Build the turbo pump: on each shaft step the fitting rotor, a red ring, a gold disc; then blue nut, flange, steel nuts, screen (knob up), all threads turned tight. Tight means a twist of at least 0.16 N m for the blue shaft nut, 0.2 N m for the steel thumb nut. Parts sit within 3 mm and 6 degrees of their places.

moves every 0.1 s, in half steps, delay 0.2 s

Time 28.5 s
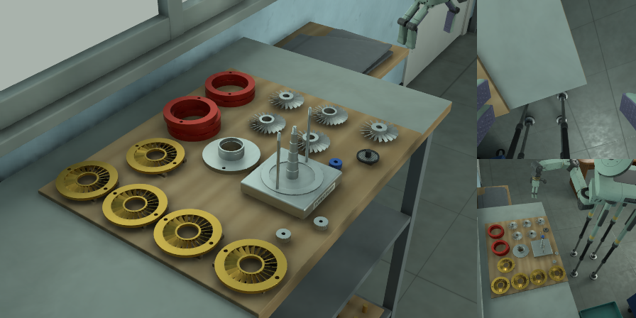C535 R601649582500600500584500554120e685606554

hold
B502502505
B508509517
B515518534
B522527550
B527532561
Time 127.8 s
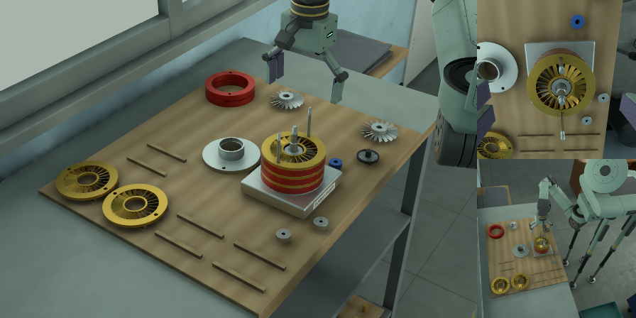C535 R524636504500600500579500438119e598602550

R497556604500498500460e548524501
R497562610502498500460e546516497
R496562612502500500463e536522500
R497560610e524530506
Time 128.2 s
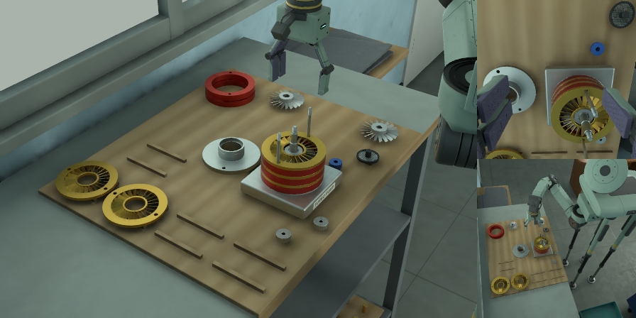C535 R524642523500600499579499439087e606606551

R496562612502498502500
R497564610
R497564610502498500500
R495558604
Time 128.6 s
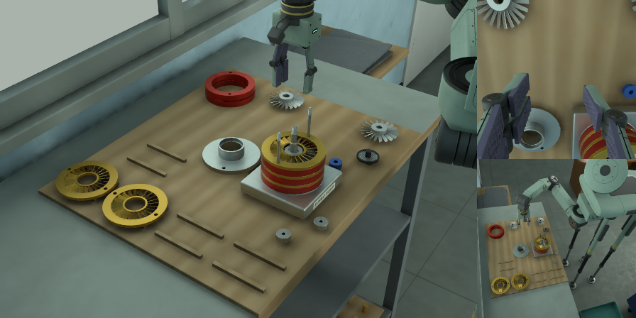C535 R523655545500600499580499439051e611612552

R495554596502498500500
R497544580
R496532556
R498520534
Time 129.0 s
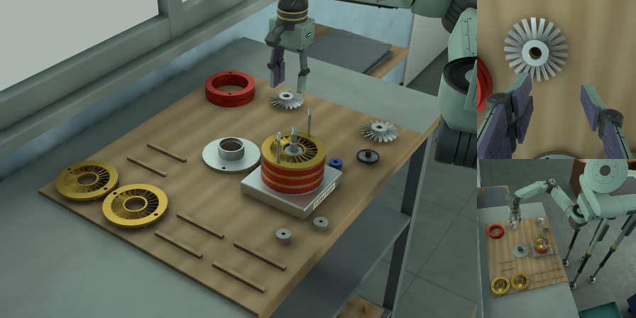C535 R523667567501600499580499440050e611621554

hold
hold
hold
hold
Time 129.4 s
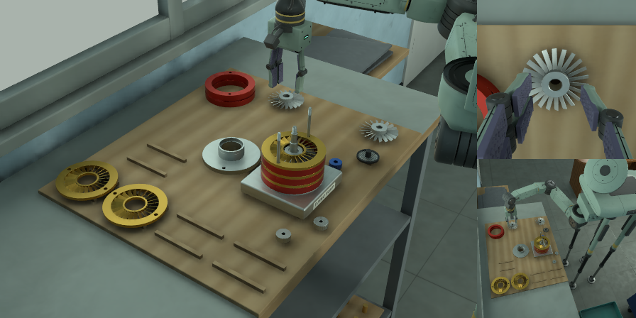C535 R523672575500600499580499441050e610623554

hold
R498516500
R498532500
R500538498
R500528500
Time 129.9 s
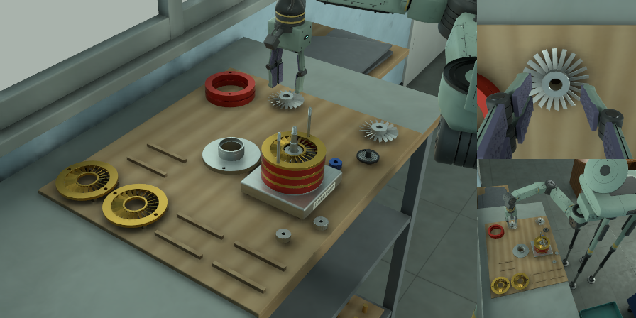C535 R523672575500600500580500441050e610623554

R500514500
hold
hold
R500500500500500500472
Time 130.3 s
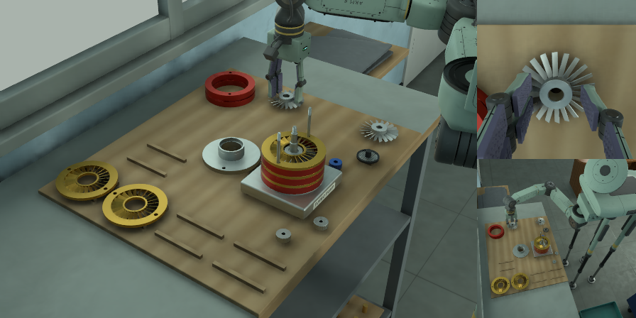C535 R523678575500600500580500441050e610626555

hold
hold
hold
hold
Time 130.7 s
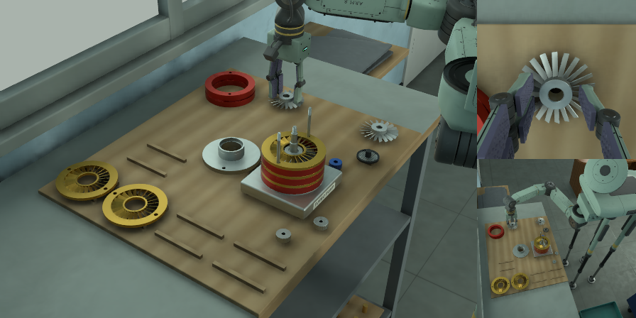C535 R523679575500600500580500441043e610626555

hold
hold
hold
hold
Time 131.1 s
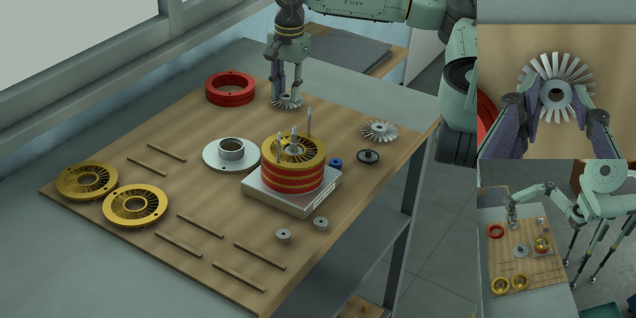C535 R523679575500600500580500441032e610626555

hold
R501486492500496500500
R499468480500492500500
R499450452500484500500
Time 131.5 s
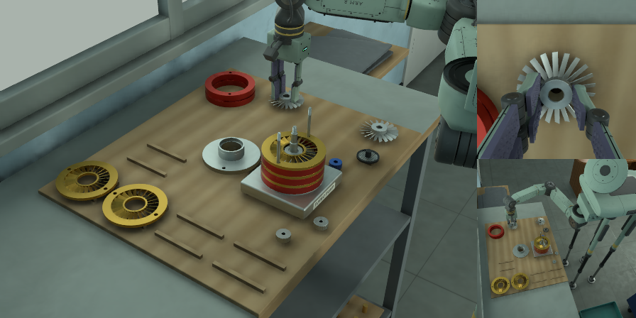C535 R523679575500600500580500441032e610626555

R499438424500476500500
R498432408500472500500
R499430402500472500500e503434484
R499432400498472500500e499430482
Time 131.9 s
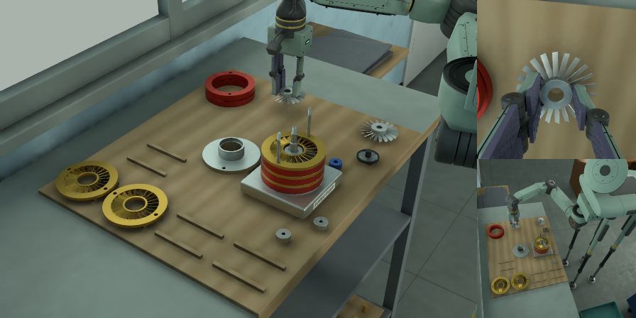C535 R522670566500600500586500450032e611622554

R499432398498470500500
R497430396498470500500
R497430398498470500500
R497430396498470498500
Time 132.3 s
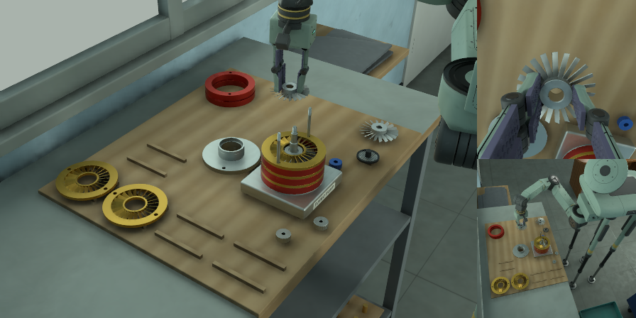C535 R522655545500600501595501468032e611610551

R497434396498470498500
R497442390498470500500
R498456386498470500500e446480498
R498480388498472500500
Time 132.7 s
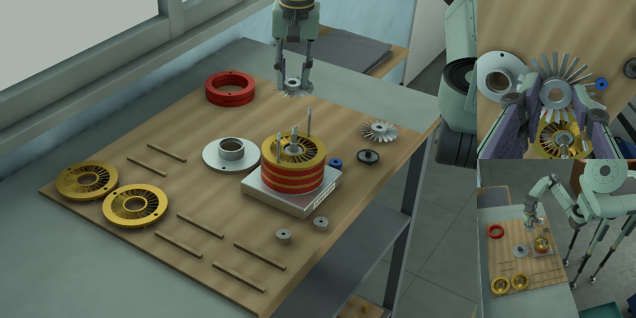C535 R521641524500600501599500489032e605602549

R497500398498474500500
R497510424498480500500
R500512448498488500500
R500508474498494500500
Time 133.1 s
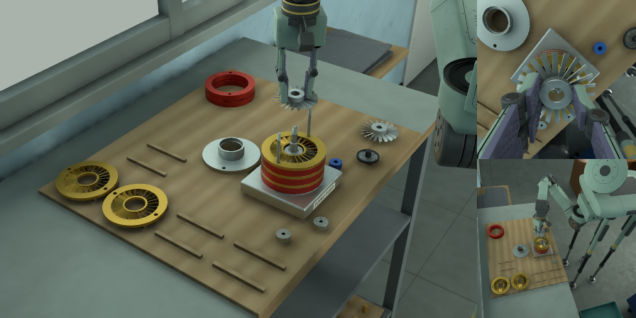C535 R521636502500600501600500509032e594598549

hold
hold
R498500500
hold
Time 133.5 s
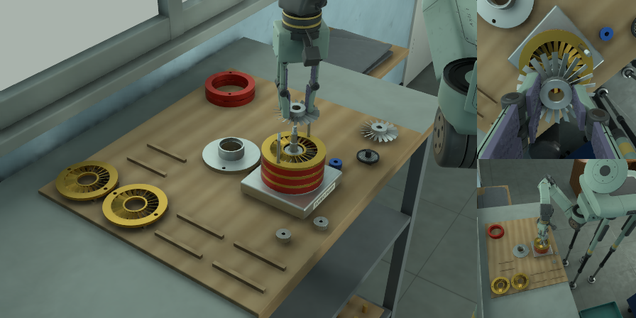C535 R521638495500600500599500515032e590597548

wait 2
R500514500
R500530500
R502550500
R502562500
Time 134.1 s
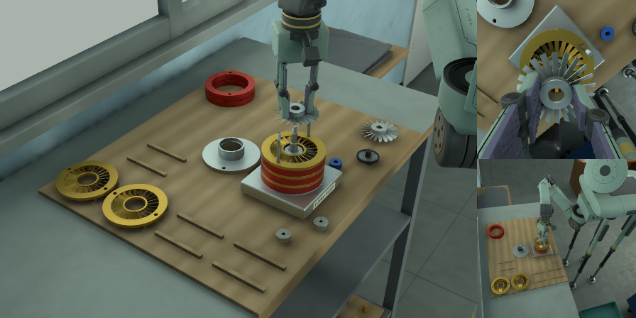C535 R520639495500600500599500515032e590598548

R500564500
R500556500
R500536500
R500522500
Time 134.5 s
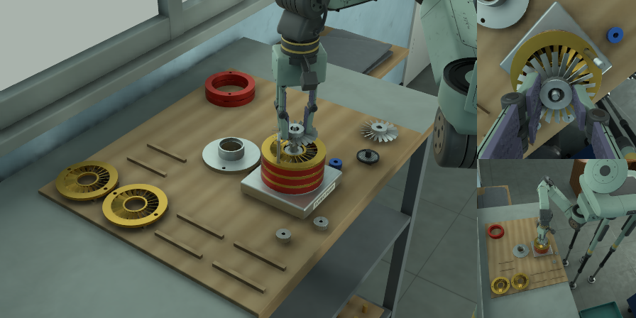C535 R520651495500600500599500515032e590603551

R500510500
hold
hold
R500502500500500500510
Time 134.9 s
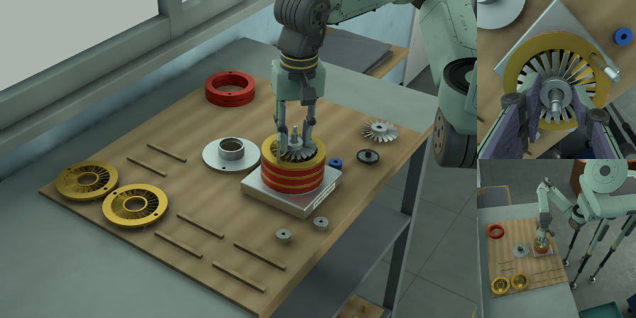C535 R520656495500600500599500515032e590605552

hold
hold
hold
R502488500
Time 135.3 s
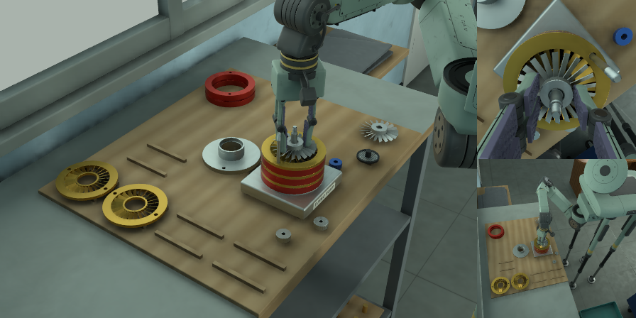C535 R520656495500600500599500515038e590605552

R502468500
R500440500
R498416500e501462484
R495412508500498500494e499464484
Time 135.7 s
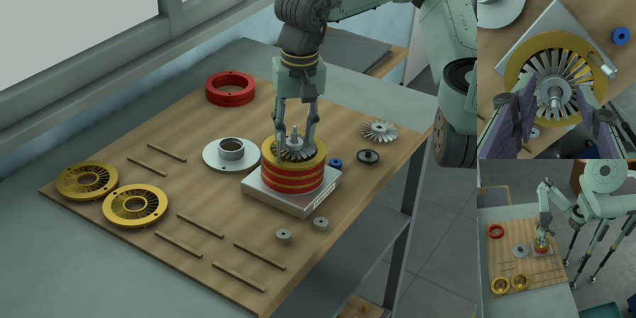C535 R521654495500600500599500515042e590604551

R488428523500494498500e499476490
R477464547500492498500
R463502572500492500500
R454530591500492500500
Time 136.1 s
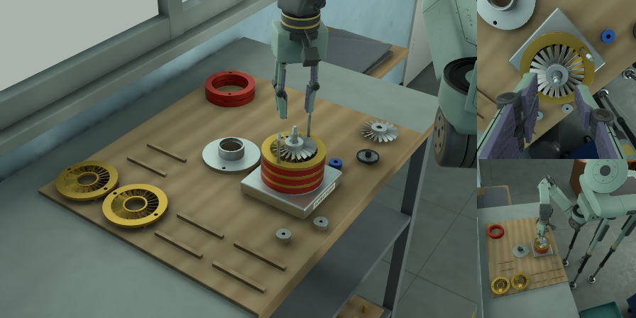C535 R520637497500600500599500517036e590598549

R447544605500490500500
R444548610500488500500
R444550612502488500500e496516506
R442552614502490502500e492504501
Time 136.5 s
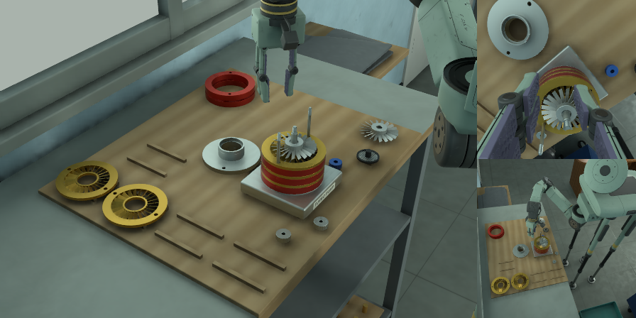C535 R511641514500600499597500523036e589605552

R442550616502490502500
R442550614502488502500
R442552616502488502500
R440552614504488502500
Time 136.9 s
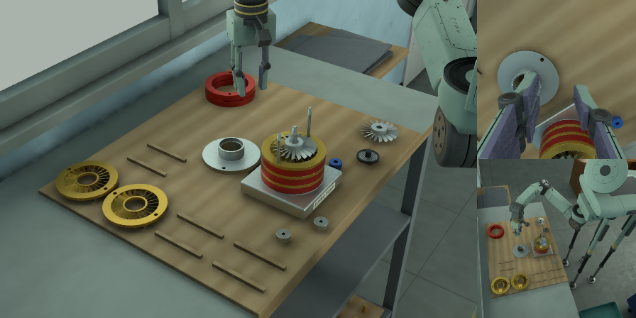C535 R500651537501600499595500530036e586609553

R442552614504490502500
R445548608502490500500
R449546603502490500500
R458536581504492502500
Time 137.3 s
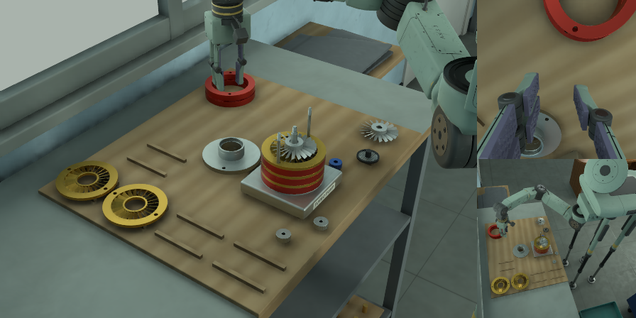C535 R488661560500600499593500538036e576617554

R470528560504494502500
R479516537
R491508515
hold
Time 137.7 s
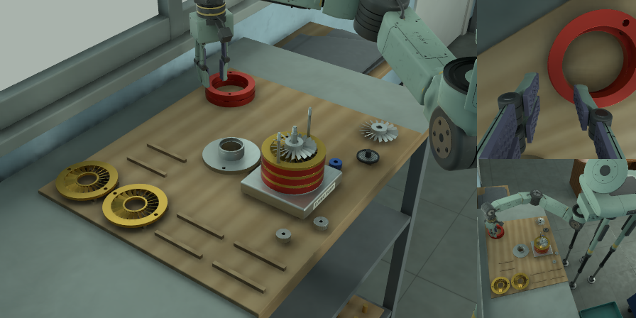C535 R480668578501600499590500543036e565621553

hold
hold
hold
R496516506500498500500
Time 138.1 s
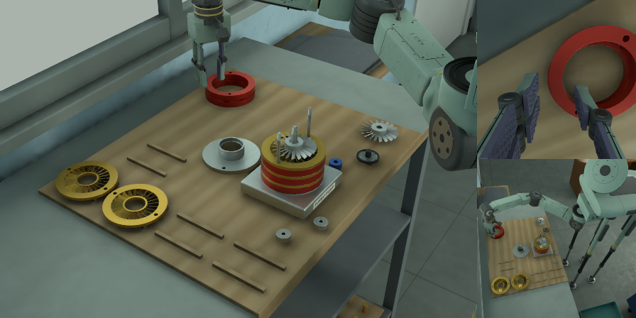C535 R479669580500600500590500544036e564622552

R493530508500496500500
R496536506
R498528502
R500516500
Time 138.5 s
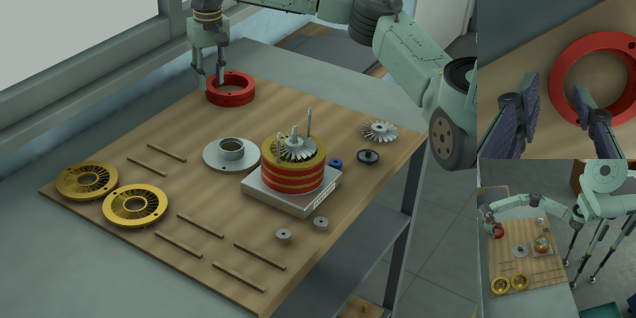C535 R478673581500600500589500545036e563623552

hold
hold
R500500500500500500464
hold
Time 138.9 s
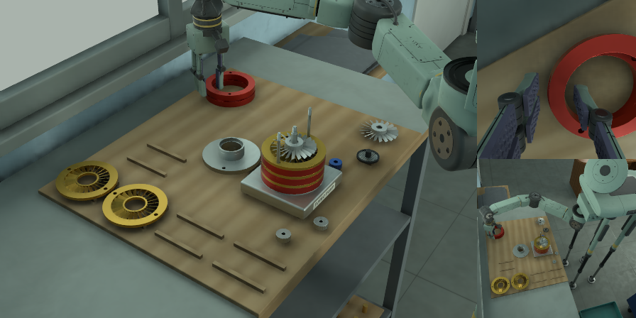C535 R478676581500600500589500545036e563625553

hold
hold
hold
hold
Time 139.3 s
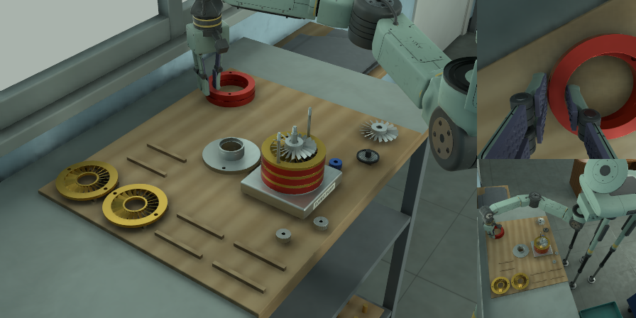C535 R478676581500600500589500545016e563625553

hold
hold
hold
hold
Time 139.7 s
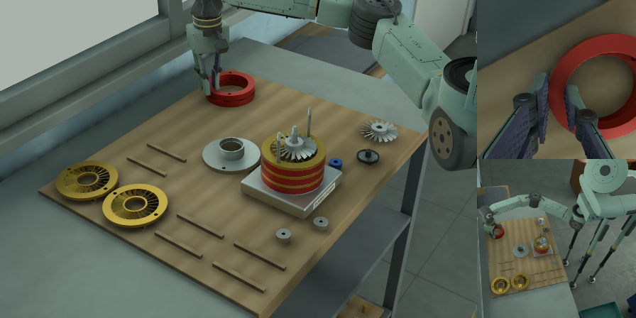C535 R478676581500600500589500545016e563625553

R505484490500502500500
R510468477500506500500
R520450447500512500500
R529440422500518500500
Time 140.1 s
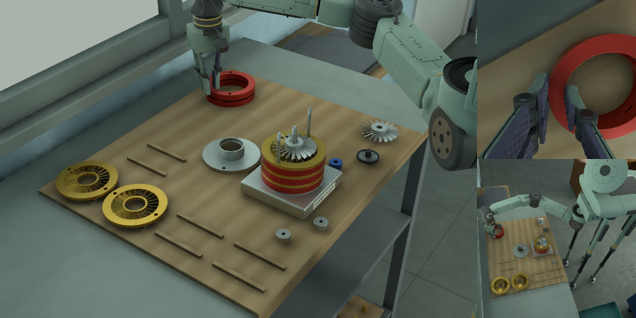C535 R478675579500600500590500544016e564625553

R537434400500522500500
R539434394498524500500
R540434390498524498500
R539434392498524498500
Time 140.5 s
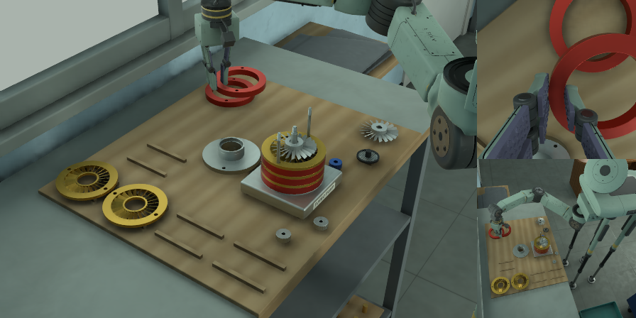C535 R484663563499600501595501532016e572618554

R540436390498524498500
R540436390498524498500
R540434390498524498500
R540434388498524498500
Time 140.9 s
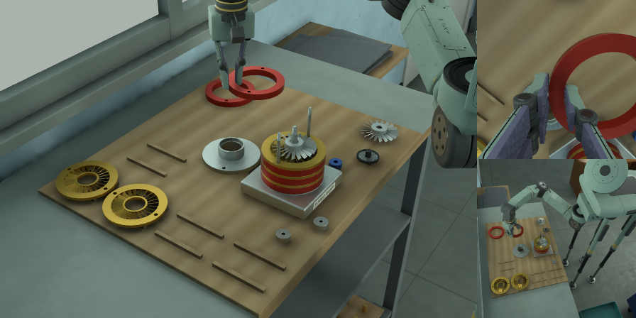C535 R492650540499600500599501515016e579610553

R542444385498524498500
R542460385498524498500
R540484388498524500500e499476488
R537502400498520500500e488498497
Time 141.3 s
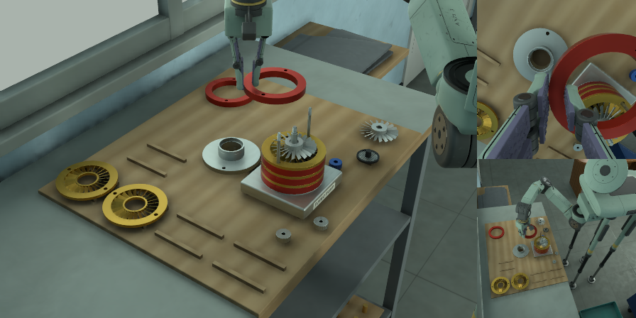C535 R500638517500600500600500498016e582600549

R527512422498514498500e486504501
R517512449498510498500
R508506474
hold
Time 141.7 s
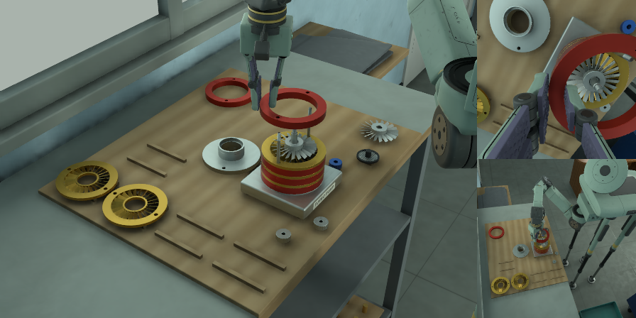C535 R507638499500600500599500485016e581597548

R500498498
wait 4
R500500500
hold
R500504500
R500508500
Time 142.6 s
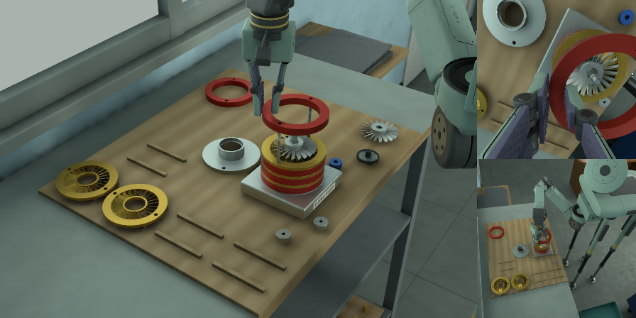C535 R508639497500600500599500484016e581596547

R500510500
R500510500
R500510500
R500510500
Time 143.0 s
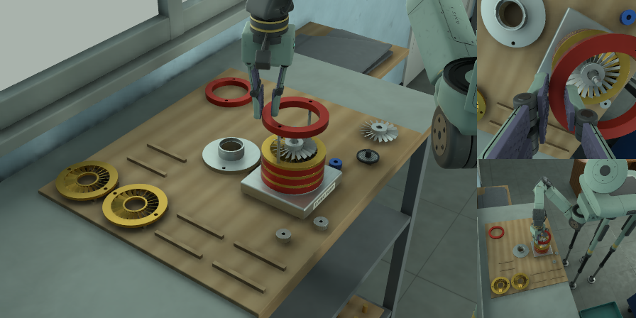C535 R508641497500600500599500484016e581597548

R500510500
R500510500
R500510500
R502508500
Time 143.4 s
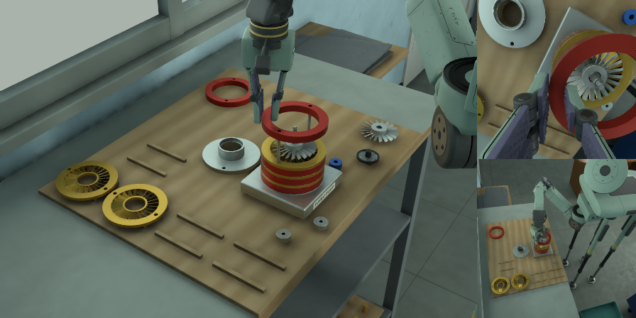C535 R508643497500600500599500484016e581598548

R502506500
hold
R500500500
hold
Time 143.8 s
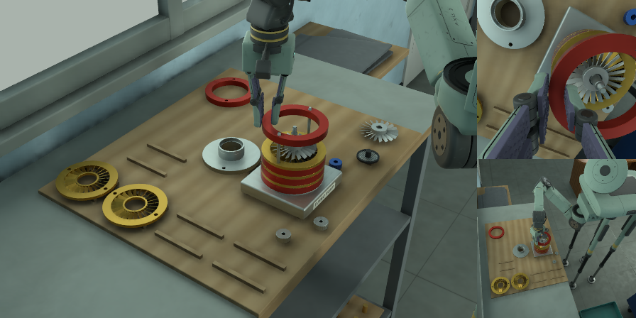C535 R508645497500600500599500484016e581599548

hold
R500508500
R500520500
R500532500
R500540500
R500538500
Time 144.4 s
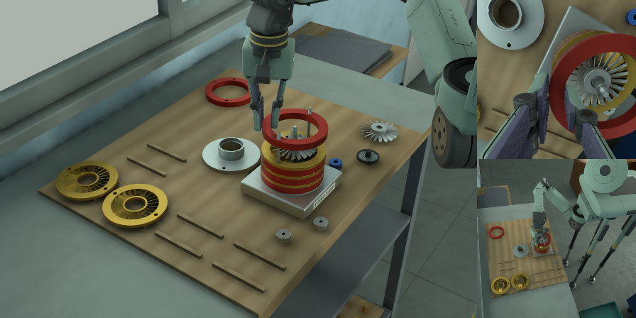C535 R508648497500600500599500484016e581599549

R500530500
R500520500
R500512500
hold
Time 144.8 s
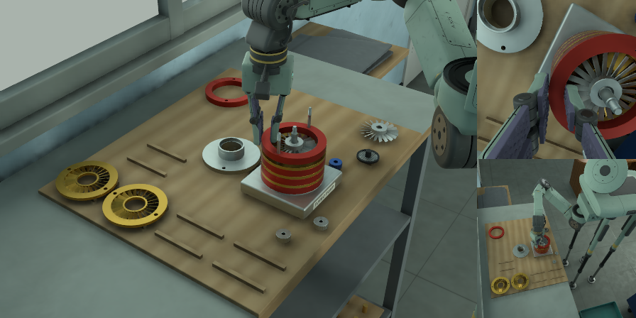C535 R508655497500600500599500484016e580602550

hold
hold
R500500500500500500510
hold
hold
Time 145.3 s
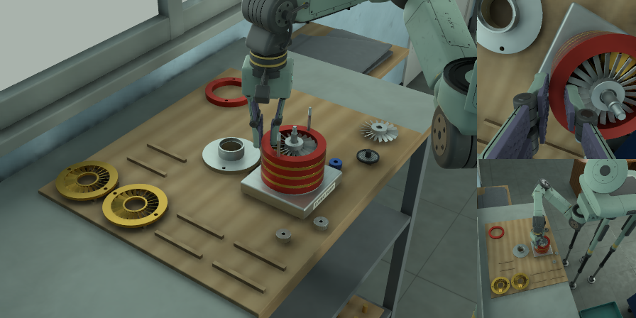C535 R508656497500600500599500484016e580603550

hold
hold
hold
R500490500
